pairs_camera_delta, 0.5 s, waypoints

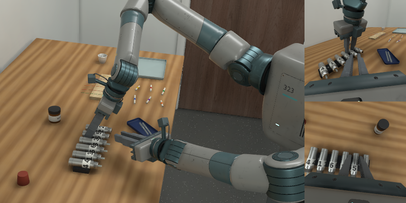R -211 104 1523, -48 74 47, 13 -48 87, 29. L -100 114 1456, -69 -14 71, 72 -29 63, 16. Camera 876, 8 -87 -48

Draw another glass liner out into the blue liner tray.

R: position x=+0 y=-16 z=-28 rotation rx=-0.1 ry=+0.1 rz=+0.0 | L: position x=-11 y=+5 z=-13 rotation rx=+1.0 ry=-2.4 rz=-0.5
